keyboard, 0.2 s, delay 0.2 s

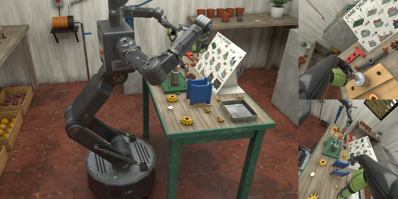R 227 499 1255, -2 100 -1, 18 1 98, 96, tips 15 -12 123, 24 105 124, 6 106 125, -10 41 66, -22 39 60. L 167 632 1951, 0 100 0, -98 0 -18, 0, tips 17 -43 123, 24 -58 126, 6 -53 125, -10 -40 66, -21 -39 59. Base. Camera 1615, 0 50 86, 100 0 0

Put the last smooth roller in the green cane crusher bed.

L> z72 thumb 0 -14 4 index -2 0 1 middle -1 -3 -1
